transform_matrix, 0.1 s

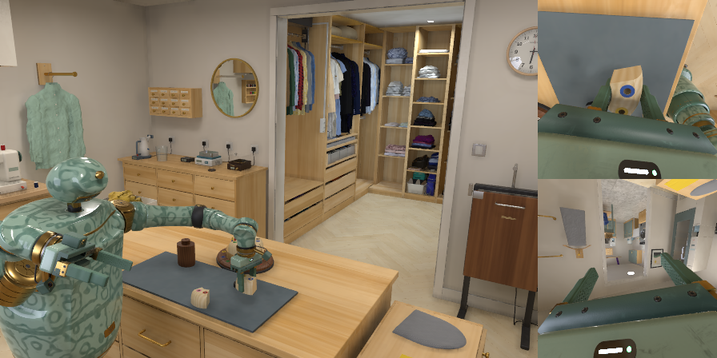R 401 -354 1296, 96 6 -29, -12 97 -21, 110. L 525 279 952, 1 0 -100, -54 -84 -1, 45. Base. Camera 829 -1056 1671, -16 96 -23, 99 17 1
right matrix: -0.267 -0.123 0.956 0.401 -0.238 0.969 0.058 -0.354 -0.934 -0.212 -0.288 1.296; gripper: 0.110
left matrix: 0.839 -0.543 0.014 0.525 -0.544 -0.839 0.000 0.279 0.011 -0.008 -1.000 0.952; gripper: 0.045
base: 0.000 0.000 0.000

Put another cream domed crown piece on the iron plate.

right matrix: -0.268 -0.122 0.956 0.401 -0.238 0.970 0.057 -0.354 -0.933 -0.212 -0.289 1.296
left matrix: 0.772 -0.636 0.006 0.501 -0.636 -0.772 0.006 0.337 0.001 -0.009 -1.000 0.969; gripper: 0.034
